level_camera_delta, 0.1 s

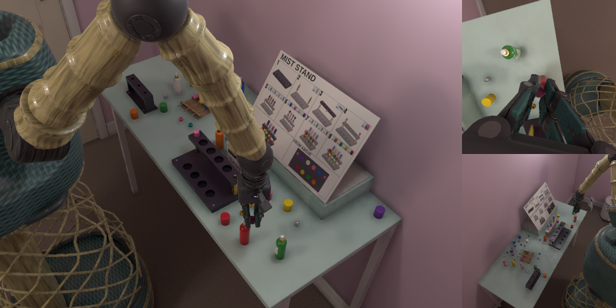R 57 979 731, 0 100 -2, -100 0 -7, 13. Base. Camera 1901, 0 71 70, 100 0 0

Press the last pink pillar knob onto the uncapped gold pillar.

R488497550501500500487 B500500500
